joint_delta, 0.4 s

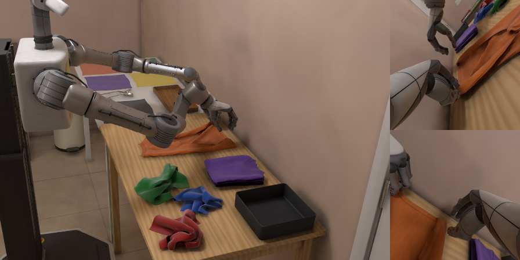R joints 63 17 -66 77 16 -76 72, 780 25 878, 20 -9 -98, 98 3 20, 30, tips 15 28 134, 25 73 135, 6 74 135, -11 74 132. L joints 55 46 -53 70 107 -44 -66, 783 209 824, 29 -18 -94, -23 94 -25, 0, tips 18 -45 132, 24 -61 135, 6 -60 135, -11 -57 132. Torso joints 698. Base. Camera 145 -1669 1747, 25 86 -44, 96 -26 4

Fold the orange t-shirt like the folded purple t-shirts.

R470597537660581501422502t500499500i500501500m500500500r500501500 L544499450515446485573500t500491496i499508497m500502498r500499500 B500500500
